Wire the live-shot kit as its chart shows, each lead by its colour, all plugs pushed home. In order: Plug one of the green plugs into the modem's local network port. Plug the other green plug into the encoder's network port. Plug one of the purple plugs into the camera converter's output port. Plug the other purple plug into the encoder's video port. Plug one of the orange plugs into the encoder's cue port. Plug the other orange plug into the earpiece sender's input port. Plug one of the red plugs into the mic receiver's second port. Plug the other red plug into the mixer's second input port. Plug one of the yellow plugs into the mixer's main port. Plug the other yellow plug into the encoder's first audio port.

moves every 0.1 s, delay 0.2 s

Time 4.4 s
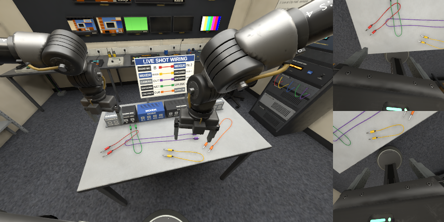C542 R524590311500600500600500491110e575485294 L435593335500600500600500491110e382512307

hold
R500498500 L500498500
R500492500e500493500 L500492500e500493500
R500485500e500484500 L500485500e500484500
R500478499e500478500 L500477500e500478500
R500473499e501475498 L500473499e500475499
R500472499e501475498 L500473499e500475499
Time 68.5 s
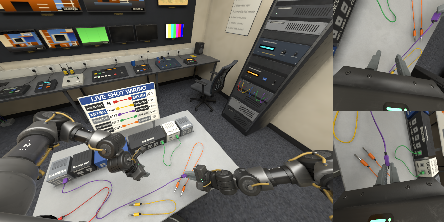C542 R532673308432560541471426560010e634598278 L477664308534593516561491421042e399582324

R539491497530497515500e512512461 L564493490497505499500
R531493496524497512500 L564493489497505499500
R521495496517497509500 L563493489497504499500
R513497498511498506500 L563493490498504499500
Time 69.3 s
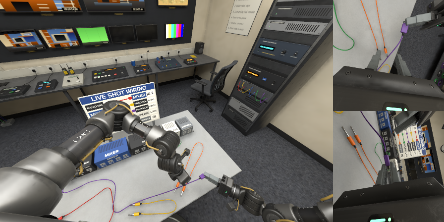C542 R551668307419515556492401515010e640604259 L529659301537593505551484416042e454579331

L530505504
L517504504
L507502503
hold
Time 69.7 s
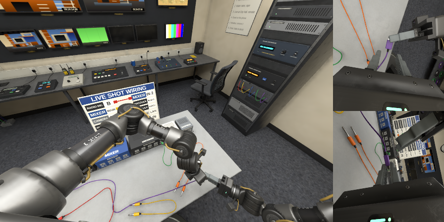C542 R551669306419515556492401515010e640604259 L543661302538593503550483415042e464580327

hold
hold
L502509501500501500500
L505517502500502499500
L507520501
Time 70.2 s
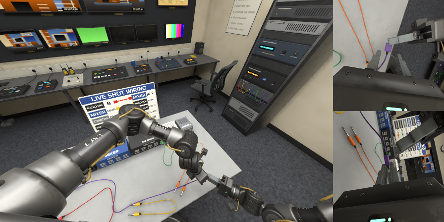C542 R551669306419515556491401515010e640604259 L544661302538592504549483415042e465581327

L506517501
L505513500
L503507500
L501503500
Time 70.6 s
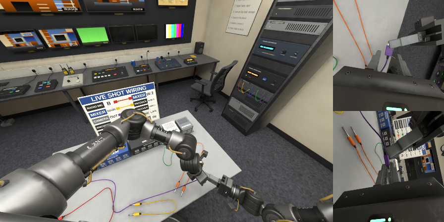C542 R551669306419516556491401515010e640604258 L547669303539592503548483414042e465587325

L499501500500500500460
L499500500500500500460
L499500500500500500460
L500500500500500500472e502496501
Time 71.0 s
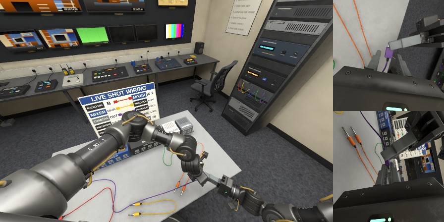C542 R551669306419515556491401515010e640604259 L547670303539592503548483414035e465587325

hold
hold
R500500500500500500522
hold
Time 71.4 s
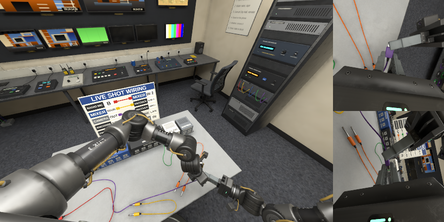C542 R551669306419516556492401515010e640604258 L547670303539592503548482414019e466586325

hold
hold
R501499499
R507498495
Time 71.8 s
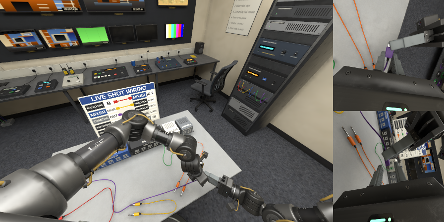C542 R551669306419516556492401515032e640604258 L547670303539592503548482414019e466586325

R516497490499502499500
R529496483495506497500
R538495479490511495503 L499499500
R538496482484519494500 L495496499502504500500
